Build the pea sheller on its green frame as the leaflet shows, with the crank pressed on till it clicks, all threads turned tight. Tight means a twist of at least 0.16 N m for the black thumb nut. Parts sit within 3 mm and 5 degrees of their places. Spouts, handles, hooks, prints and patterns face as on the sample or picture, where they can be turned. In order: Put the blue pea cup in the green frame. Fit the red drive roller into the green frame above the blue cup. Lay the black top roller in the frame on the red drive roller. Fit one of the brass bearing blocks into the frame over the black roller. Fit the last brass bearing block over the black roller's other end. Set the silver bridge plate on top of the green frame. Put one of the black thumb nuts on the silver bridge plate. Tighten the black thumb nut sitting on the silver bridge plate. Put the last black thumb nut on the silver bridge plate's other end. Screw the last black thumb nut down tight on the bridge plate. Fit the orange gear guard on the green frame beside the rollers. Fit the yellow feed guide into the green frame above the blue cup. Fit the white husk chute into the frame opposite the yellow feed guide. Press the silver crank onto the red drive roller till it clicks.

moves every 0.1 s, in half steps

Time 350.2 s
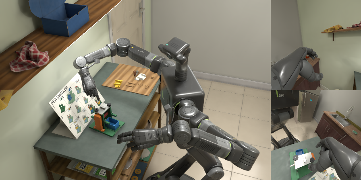C537 R429778618524597507525501403044t515506624i515587626m506544574r490540566l479539560e472730680 L483719462433565535573550547062t515492624i524415625m506415625r490460566l479461559e602739456

R517472569498558506500
R516476571500558506500
R516478571502560507500
R516480571502560507500
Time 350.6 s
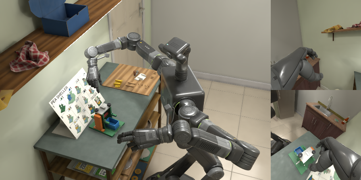C537 R432774629520598498490501401044t515506624i515587626m506544574r490540566l479539560e488730697 L484719462433565535573550547062t515492624i524415625m506415625r490460566l479461559e602739456

R518484572502558507500
R519488574503558505500
R519490576504558506500
R516492579504558506500
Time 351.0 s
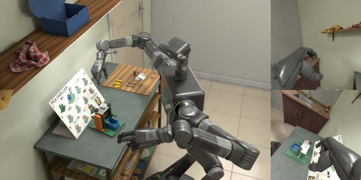C537 R437771645513599492447500415044t515506624i515587626m506544574r490540566l479539560e506736709 L484719462433565535573550547062t515492624i524415625m506415625r490460566l479461559e602739456

R516496579504558506500
R517500582505560504500
R517502580507560504500
R516506579508558503500
